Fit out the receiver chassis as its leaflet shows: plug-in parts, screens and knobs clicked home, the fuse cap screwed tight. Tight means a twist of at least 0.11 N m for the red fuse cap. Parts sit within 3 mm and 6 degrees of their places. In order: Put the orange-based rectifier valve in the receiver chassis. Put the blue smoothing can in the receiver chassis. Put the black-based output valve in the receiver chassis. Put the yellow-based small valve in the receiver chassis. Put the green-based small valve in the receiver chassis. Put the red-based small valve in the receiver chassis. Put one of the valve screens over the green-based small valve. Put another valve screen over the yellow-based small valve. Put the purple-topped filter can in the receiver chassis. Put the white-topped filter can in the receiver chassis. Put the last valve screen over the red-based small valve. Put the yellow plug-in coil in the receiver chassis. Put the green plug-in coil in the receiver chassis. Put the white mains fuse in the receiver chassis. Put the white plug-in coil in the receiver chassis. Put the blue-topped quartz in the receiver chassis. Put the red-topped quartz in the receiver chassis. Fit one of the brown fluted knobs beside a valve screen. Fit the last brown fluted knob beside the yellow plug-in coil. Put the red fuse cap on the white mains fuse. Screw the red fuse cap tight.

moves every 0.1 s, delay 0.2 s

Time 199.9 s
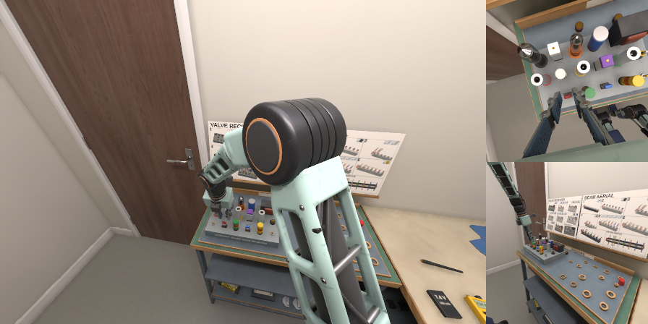C533 R481643368505597524598500482027e516521294

R535484539502500500500
R537492542503500500500
R535500541
R531510539502500499500
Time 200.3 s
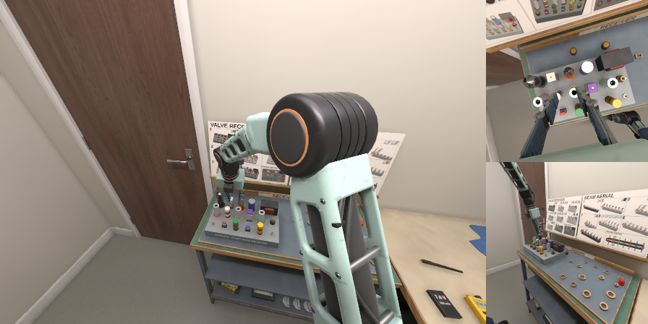C533 R495634384505596526598500482044e523522298

R525521536503501499500
R518533530
R512541524502500499500
R506543518
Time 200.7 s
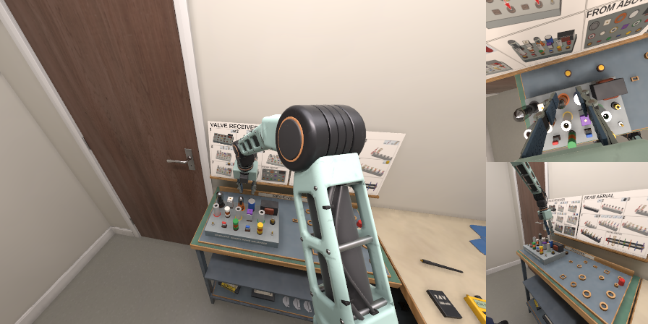C533 R507639400505596529598500481044e526530309

R502540512
R500529506
R500518502
R499508500
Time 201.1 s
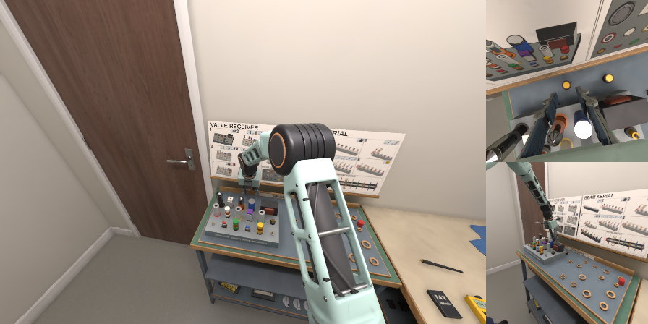C533 R510657407506595529598499481044e524540318

hold
hold
hold
R501506504
